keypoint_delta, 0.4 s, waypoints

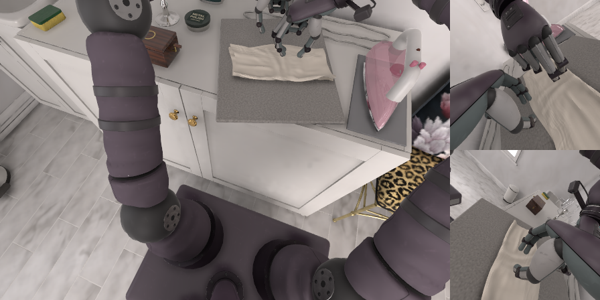R 184 410 515, -4 100 2, -98 -5 22, 30, tips 15 19 140, 23 64 140, 6 64 140, -9 33 70, -23 31 62. L 137 416 620, 5 100 0, -100 5 7, 30, tips 15 -19 140, 23 -64 140, 7 -64 140, -9 -33 70, -23 -32 62. Camera 1357, 0 89 46, 100 0 0

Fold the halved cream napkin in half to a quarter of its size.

R469515493514499504503503487t500500500i500500500m500500500r500500500l500500500 L525517501488498503496501500t500500500i500501500r500500500l500500500
